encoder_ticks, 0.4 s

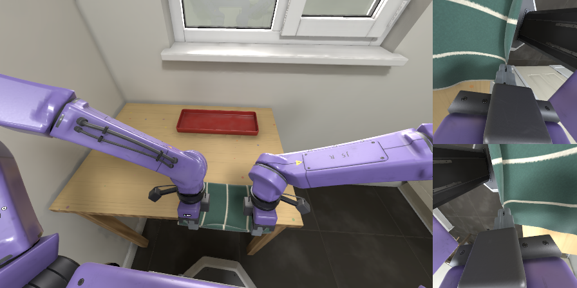R joints 131 30 53 134 110 73 143, 262 -86 30, -31 -2 -95, 95 4 -31, 2. L joints 142 25 45 137 -24 -62 -3, 254 93 30, -30 -2 -95, -95 -5 30, 2. Torso joints 621. Base. Camera 128 10 535, 66 9 -75, 13 -99 0
3544,2385,2654,3568,3298,2874,3680,2,3669,2336,2556,3604,1777,1345,2016,2,621,0,0,2048

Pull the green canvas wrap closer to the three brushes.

3540,2388,2651,3569,3295,2867,3680,16,3663,2334,2554,3602,1774,1349,2013,16,621,0,0,2048
